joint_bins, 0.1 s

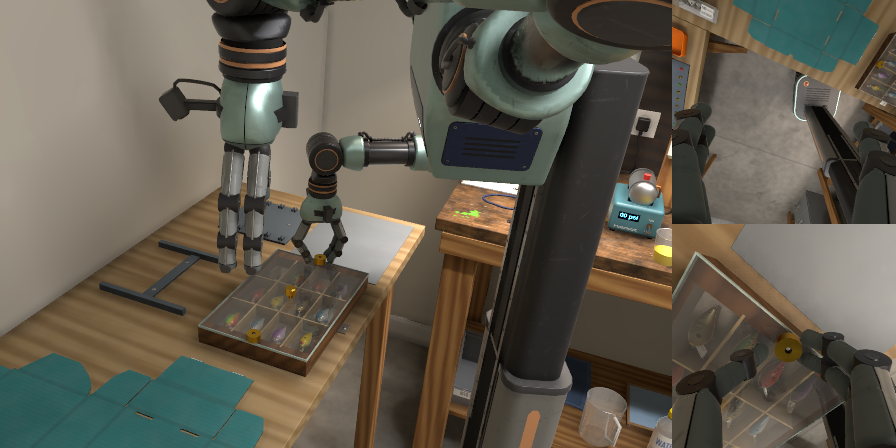R joints -29 20 120 18 -89 166, 261 -303 55, -1 0 -100, -91 -41 0, 29, tips 0 -23 145, 12 23 147, -12 23 146. L joints 11 117 140 -63 78 -46, 314 327 461, 0 0 -100, 0 -100 0, 126, tips 0 75 145, 12 -74 147, -12 -74 147. Torso joints 934. Base. Camera 230 903 763, 0 -89 -46, -100 -3 7

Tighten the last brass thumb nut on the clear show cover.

126 128 129 127 130 87 67 128 128 128 128 128 128 128 127 128 128 128 128 128 128 128 255 128 128 128 128 128 128 128 128 128 128 128 128 128
